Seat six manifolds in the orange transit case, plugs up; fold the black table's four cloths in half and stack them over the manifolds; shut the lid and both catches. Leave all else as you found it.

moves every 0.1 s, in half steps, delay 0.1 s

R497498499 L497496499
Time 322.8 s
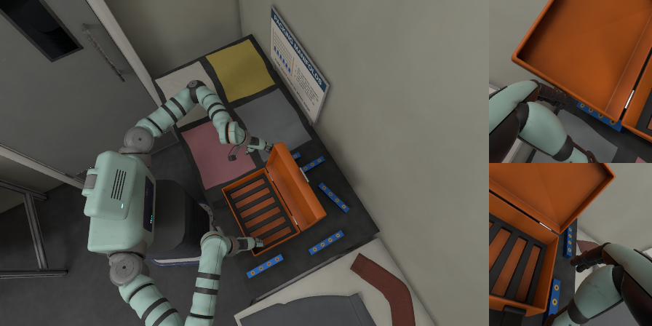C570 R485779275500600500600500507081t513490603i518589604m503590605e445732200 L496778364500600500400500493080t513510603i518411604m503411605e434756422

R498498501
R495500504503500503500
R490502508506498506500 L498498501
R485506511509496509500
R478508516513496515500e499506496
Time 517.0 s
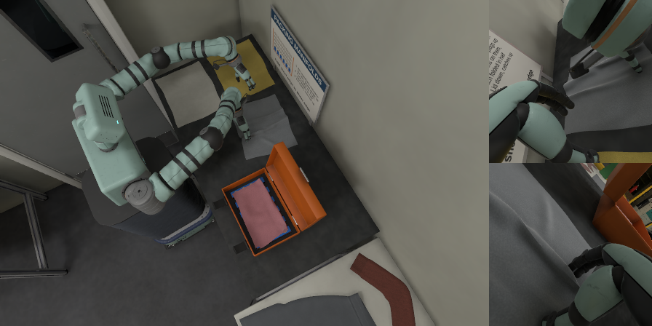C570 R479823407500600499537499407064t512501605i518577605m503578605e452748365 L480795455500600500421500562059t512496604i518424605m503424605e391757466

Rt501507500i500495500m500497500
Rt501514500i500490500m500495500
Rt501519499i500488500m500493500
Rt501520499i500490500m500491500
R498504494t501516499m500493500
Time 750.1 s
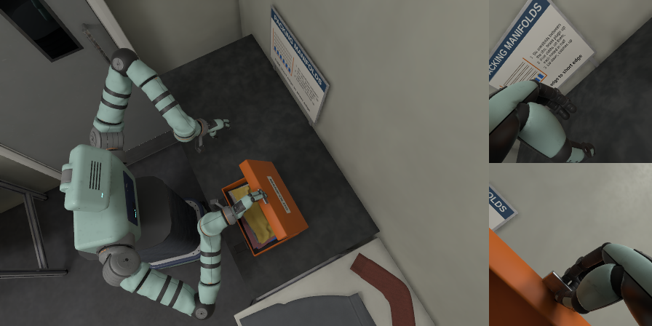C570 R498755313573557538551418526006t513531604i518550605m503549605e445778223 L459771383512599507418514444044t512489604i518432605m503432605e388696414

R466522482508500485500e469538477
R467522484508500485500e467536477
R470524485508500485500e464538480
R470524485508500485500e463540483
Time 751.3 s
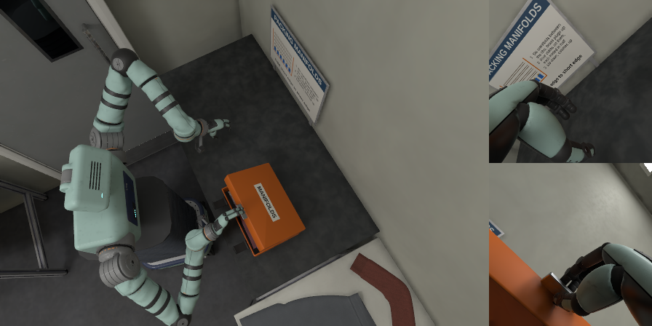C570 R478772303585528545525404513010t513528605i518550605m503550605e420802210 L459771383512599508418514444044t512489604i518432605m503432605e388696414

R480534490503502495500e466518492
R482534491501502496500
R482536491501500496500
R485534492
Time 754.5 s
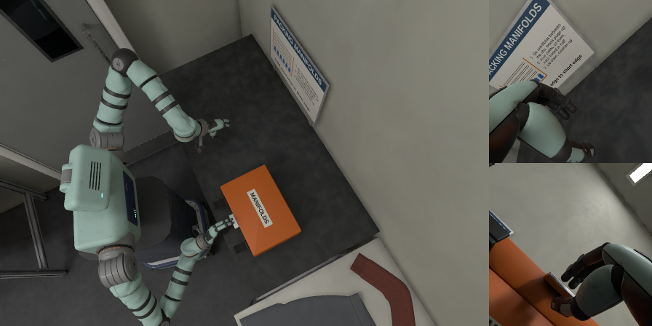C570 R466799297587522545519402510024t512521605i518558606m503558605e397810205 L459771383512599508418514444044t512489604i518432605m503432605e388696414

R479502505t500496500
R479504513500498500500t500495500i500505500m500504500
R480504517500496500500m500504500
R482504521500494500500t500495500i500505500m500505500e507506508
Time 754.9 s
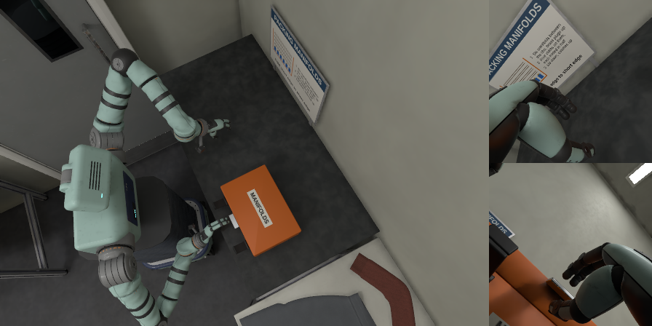C570 R461800298586522546519402510032t513517605i518562605m503562605e394811206 L459771383512599508418514444044t512489604i518432605m503432605e388696414

R480506523502494499500e510506511
R482506523502496499500t500494500i500505500m500505500e504508513
R483504525500496500500t500496500e503510514
R481504525499496498500t500495500i500505500m500505500
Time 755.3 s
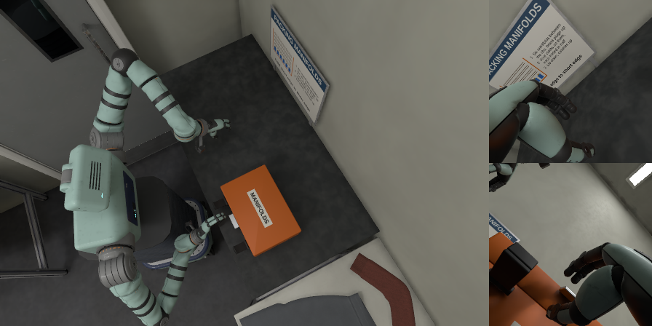C570 R457802303585521549519402510043t513512605i518567605m503567605e395813208 L460771383512599508418514444044t512489604i518432605m503432605e388696414

R482502527499496498500
R484500533t500497500i500503500m500503500
R484498535t500497500i500502500
R484498533
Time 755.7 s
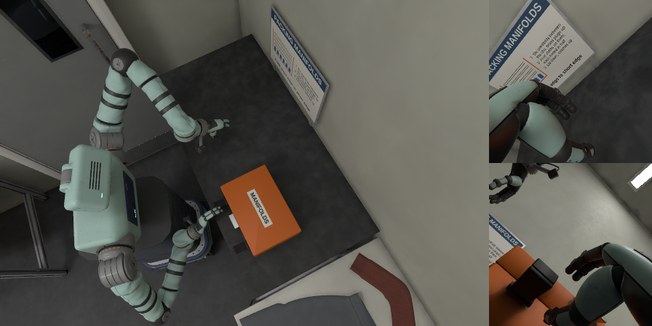C570 R454803310584520551518402511052t512507605i518572605m503572605e395816213 L459771383512599508418514444044t512489604i518432605m503432605e388696414

R486498528i500501500m500501500
R490496520
R493496511
hold
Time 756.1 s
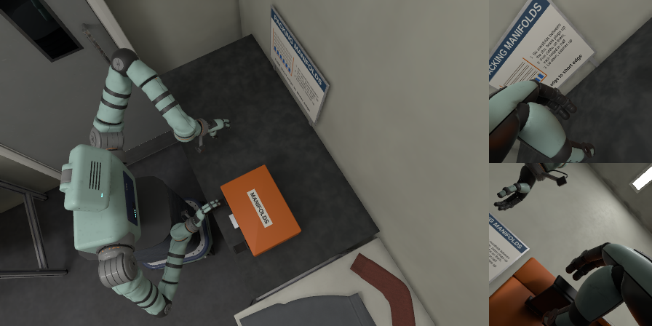C570 R451803316584521551518402511055t512505605i518573606m503573605e395820218 L459771383512599508418514444044t512489604i518432605m503432605e388696414

hold
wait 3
R500498500
hold
hold
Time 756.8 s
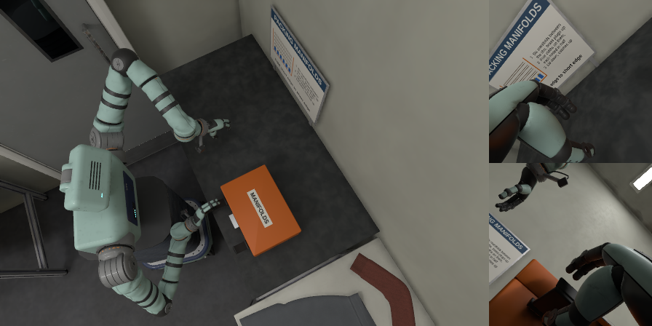C570 R451803316584521551518402511055t512505605i518573606m503573605e395820219 L459771383512599508418514444044t512489604i518432605m503432605e388696414

hold
R497494499
R495488497
R495484497500498500500
R497480499
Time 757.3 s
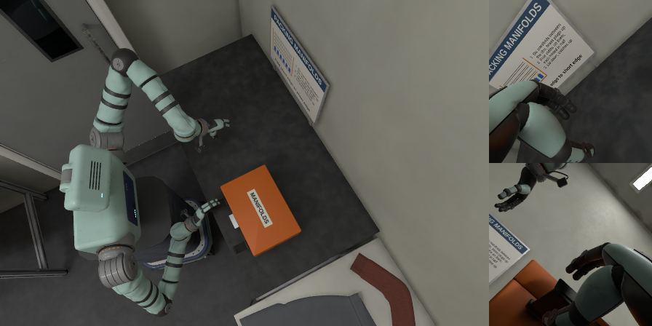C570 R451802316584521551518402511055t512505605i518573606m503573605e395820219 L459771383512599508418514444044t512489604i518432605m503432605e388696414

R500478500500500500500
R501478502
R503478503
R505478503
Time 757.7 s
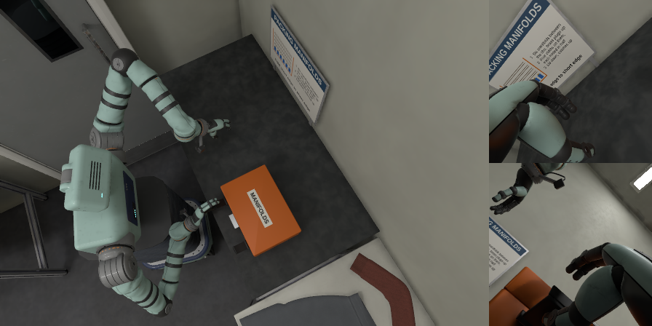C570 R451798316583521551518402511056t512504605i518573606m503573605e396820219 L459771383512599508418514444044t512489604i518432605m503432605e388696414

R508480504
R508482506t501501500
R508482506
R510484505t501502500
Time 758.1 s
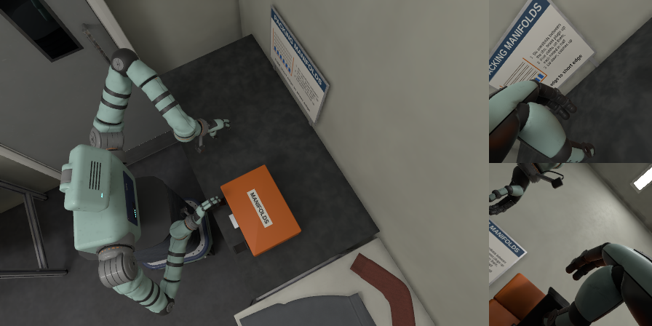C570 R453795317583521551518402511056t512504605i518573606m503573605e397820220 L459771383512599508418514444044t512489604i518432605m503432605e388696414

R510486505e519498506
R510488505
R508492506
R508492506t500501500
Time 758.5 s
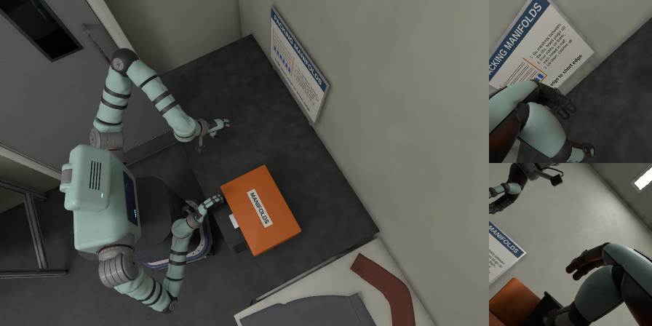C570 R456792319583521551518402511056t513505604i518573606m503573605e401820222 L459771383512599508418514444044t512489604i518432605m503432605e388696414

R508494504
R505494503
R503494503t499500500
R503496503
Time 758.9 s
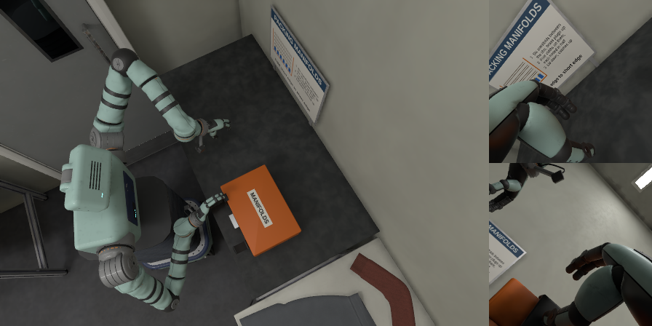C570 R458791320583521551518402511055t513506604i518573606m503573605e402820223 L459771383512599508418514444044t512489604i518432605m503432605e388696414

R503496501
hold
hold
R500498500
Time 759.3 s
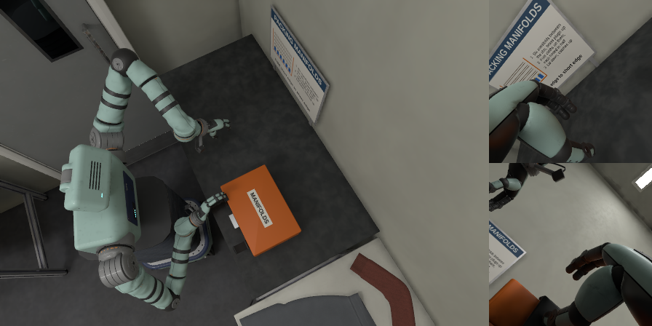C570 R458791320583521551518402511056t513505604i518573606m503573605e403820224 L459771383512599508418514444044t512489604i518432605m503432605e388696414

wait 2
R503498501
hold
R503498503
R505498503
hold
Rt500501500
hold
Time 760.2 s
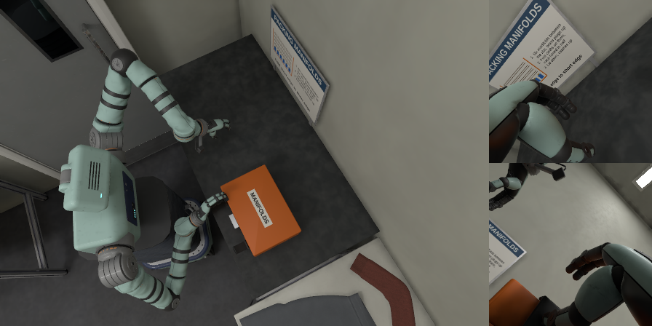C570 R458791320583522551519402511056t513505604i518573606m503573605e403820224 L459771383512599508418514444044t512489604i518432605m503432605e388696414

Rt500501500
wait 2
R500498500
R497498497
R491498491
R484500482
R482504472
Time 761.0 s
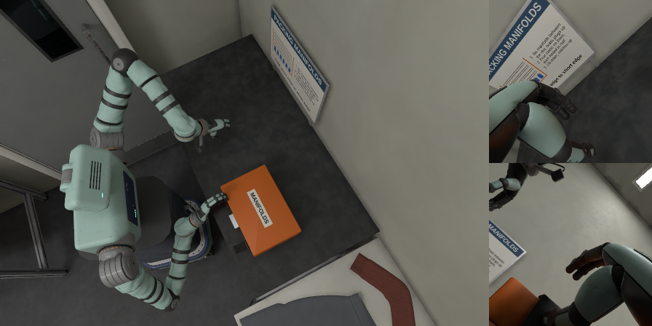C570 R458791319583521551518402511055t513505604i518573606m503573605e402820223 L460771383512599507418514444044t512489604i518432605m503432605e388696414

R489508461
R501512453500502500500e487480456
R511518446500504500500e489474453
R518522441
